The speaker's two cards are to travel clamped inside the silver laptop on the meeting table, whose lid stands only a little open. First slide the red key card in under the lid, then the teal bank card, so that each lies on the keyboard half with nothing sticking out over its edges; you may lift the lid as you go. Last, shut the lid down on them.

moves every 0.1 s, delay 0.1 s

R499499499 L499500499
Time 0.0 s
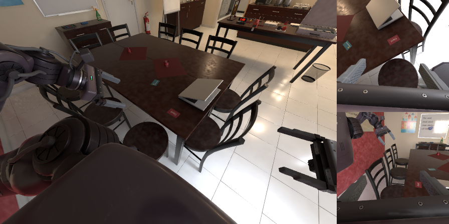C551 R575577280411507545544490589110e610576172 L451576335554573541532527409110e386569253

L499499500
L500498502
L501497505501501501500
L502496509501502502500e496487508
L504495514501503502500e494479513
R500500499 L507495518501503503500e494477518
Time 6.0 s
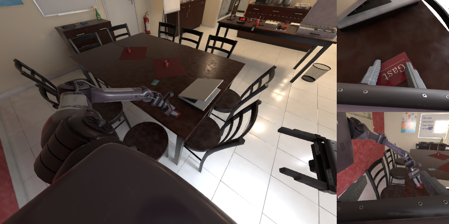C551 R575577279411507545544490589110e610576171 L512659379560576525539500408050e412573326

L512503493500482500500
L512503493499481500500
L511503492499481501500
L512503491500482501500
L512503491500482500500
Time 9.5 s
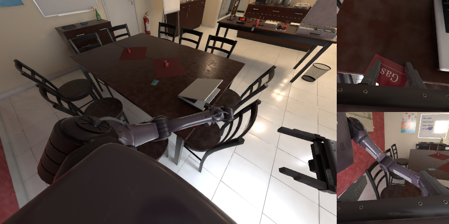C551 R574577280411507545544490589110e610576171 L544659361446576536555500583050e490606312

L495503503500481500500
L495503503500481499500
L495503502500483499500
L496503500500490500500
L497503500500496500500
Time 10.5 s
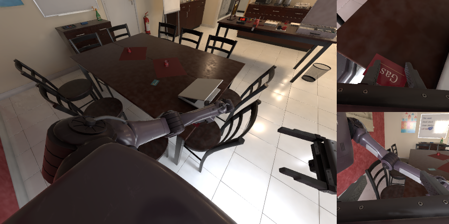C551 R574577279411507545544490589110e610576171 L543659362437576515524500597050e500598311

L500491498501500498497
L500491500505502493500
L500494500509505489494
L501496499511506487500
L502496499511506487490
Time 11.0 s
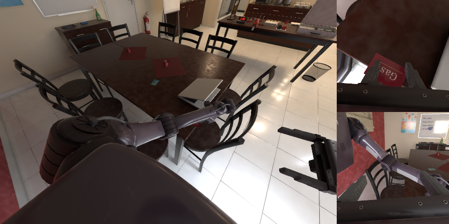C551 R574577279411507545544490589110e609576171 L545656361450582528528485595044e488607312

L499499500500500500500
hold
hold
L498500499
R496498499
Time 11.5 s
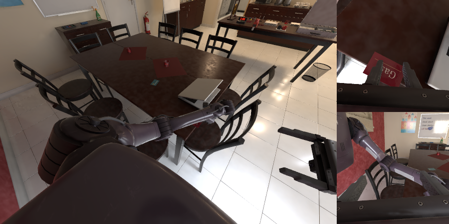C551 R574577279411507545544490589110e609576171 L545656361450582528528485595040e488606311

L498499500500500500488
L499499501501505498500
L500499501501512495489
L500499502501516494500
L500498502502517493500
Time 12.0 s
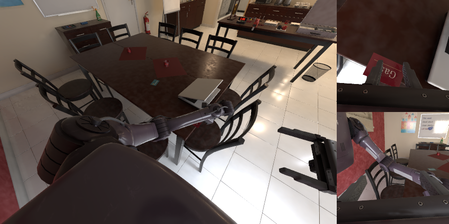C551 R574577279411507545544490589110e609576171 L545656362457584535539482590038e481610312

L501498502502517493500
L501499502502517494504
L501499501502518494500
L501498501501518493500
L501497501503510492500
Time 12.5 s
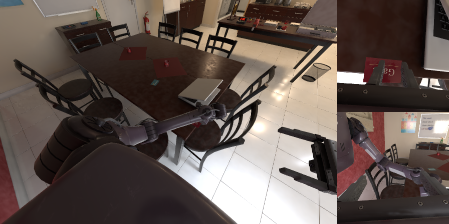C551 R574577279411507545544490589110e609576171 L546655363483586548564473572033e468615311

L500498501505500490500
L500498501505493488500
L500498502506489488497
L499498501506488488500
L499498501506488487500
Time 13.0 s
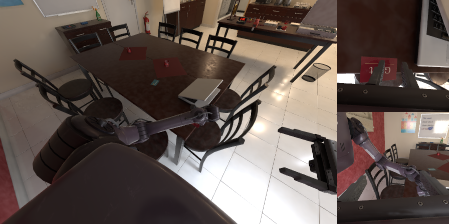C551 R574577279411507545544490589110e610576171 L547654364497582557549451572033e460614313

L499498501506487487500
L499497501506487487500
L499497501506488487500
L499497501506488488500
L499497501506488488500
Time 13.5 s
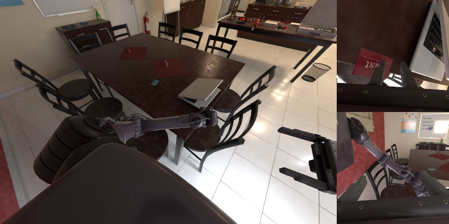C551 R574577279411507545544490589110e610576171 L547653364501576566520436574030e456609319

L499498501506488487500
L499497501506488487500
L498497501506488488497
L498497500506488488500
L498497500506488487500
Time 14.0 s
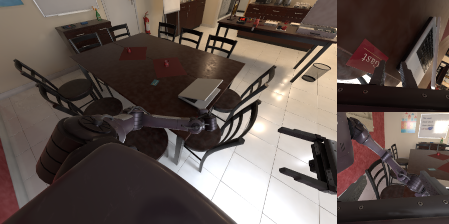C551 R574577279411507545544490589110e610576171 L547652365502566575483426565030e457603326

L499498499506488487500
L499498498506487488500
L499497498506487488500
L498498498506488488500
L499499491506490489500
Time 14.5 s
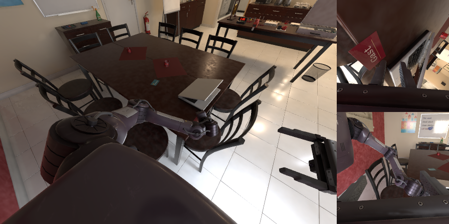C551 R574577279411507545544490589110e610576171 L547651364498557582454427550027e463596330

L501500480505492492500
L503505469503495497500
L505511460502498502500
L504518464502499509500
L502524477504498514500
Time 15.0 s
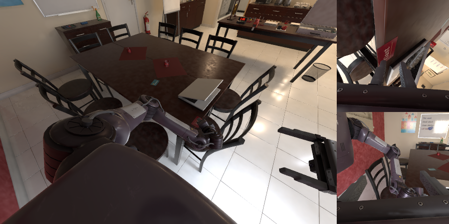C551 R574577279411507545544490589110e610576171 L549656348491550586447425538027e477595328

L500521488503498512500
L499509496
L498501500500500501500
hold
hold
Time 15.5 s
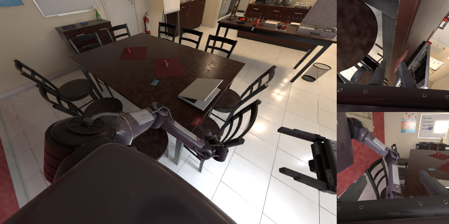C551 R574577279411507545544490589110e609576171 L549661345484546587455418535027e482598324

hold
hold
L498500500
hold
hold
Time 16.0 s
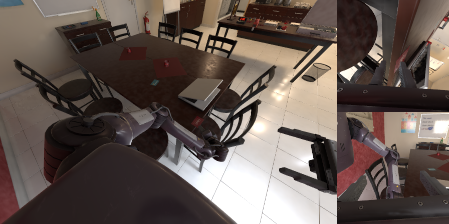C551 R574577279411507545544490589110e609576171 L549661345484546587455418535027e482598324

L498499502
L496499508
L493499513500501500500
L491498516
L492497516
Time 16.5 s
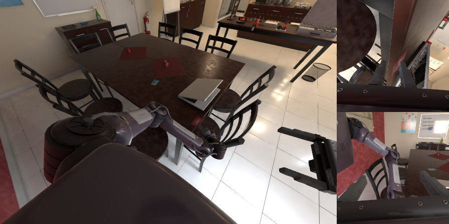C551 R574577279411507545544490589110e609576171 L547661349485546587455418535027e478597326

L495493509
L496489503
L497487501
L497488500
L498493500
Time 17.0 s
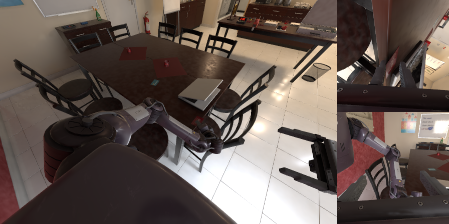C551 R574577279411507545544490589110e609576171 L545656353485546587455418536027e476595329

L499497500
L499499500500500500473
hold
hold
hold
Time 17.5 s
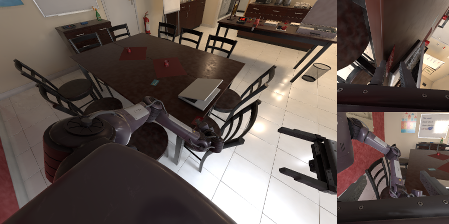C551 R574577279411507545544490589110e609576171 L545655353485546587455418536013e476594329

hold
hold
L500499500499501499500
L501489505498505495500
L503478511497509491500
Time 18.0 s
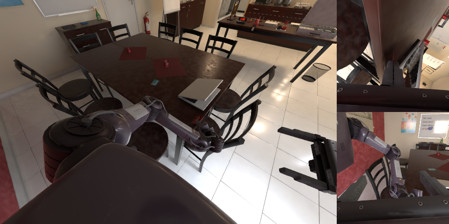C551 R574577279411507545544490589110e609576171 L545653354489547587455419538000e473593331

L505474516496510490500
L508476520497509491500
L517485527500507497500
L526493534502505502500
L530499537503504504500
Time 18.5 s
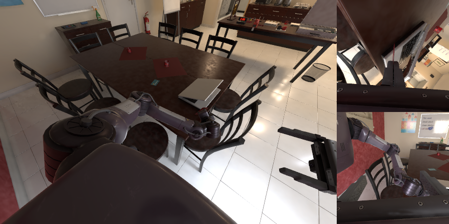C551 R574577279411507545544490589110e610576171 L554643368506550586454425547000e466592333

L531500538503504505500
L530500537503504505500
L530499536503504505500
L530499536503504505500
L529499534502504504500
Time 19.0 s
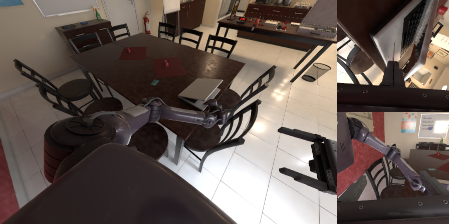C551 R574577279411507545544490589110e610576171 L571643389508546589465418545000e481594327

L517499520501502502500
L505499506
hold
hold
L498499499
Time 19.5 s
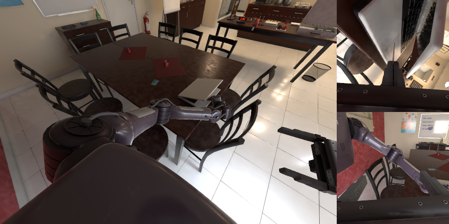C551 R574577279411507545544490589110e609576171 L576643394508545589467417545000e487594325

hold
hold
R498501499
R498504499e501506503 Le502506498
R498507500e501509503 L499498500e501509500
R498508500e501511503 Le500508502
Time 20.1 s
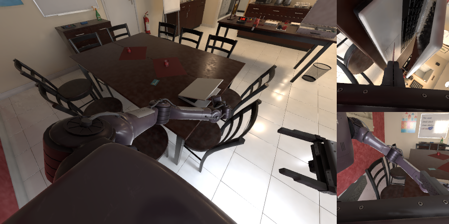C551 R574577279411507545544490589110e609576171 L576642394508545589467417545000e486594325

R498509499e501512503 Le499508502
R498512499e501514503 Le499510502
R498514500e501516503 L498498499e499511503
R499516500e501517503 Le499512503
R499517499e501519503 L499498500e499514503
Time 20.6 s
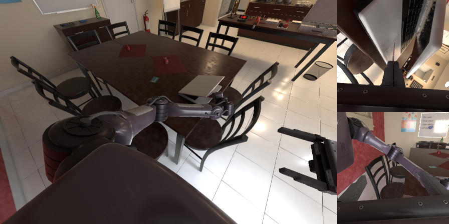C551 R574577279411507545544490589110e609576171 L576634394508545589467417545000e484592327

R498518499e501520503 Le499515504
R498519500e501521503 Le499515504
R498519500e501521503 Le499516503
R498520499e501522503 Le500516503
R498521499e501522503 Le500516502
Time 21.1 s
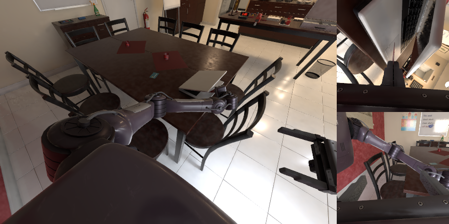C551 R574577279411507545544490589110e609576171 L576622394508545589467417545000e482589330

R498521500e501521503 Le501516502
R498520500e501521503 Le501516502
R499519499e501521503 Le501516502
R499519499e501521503 Le501516502
R498518499e501521503 Le502516502
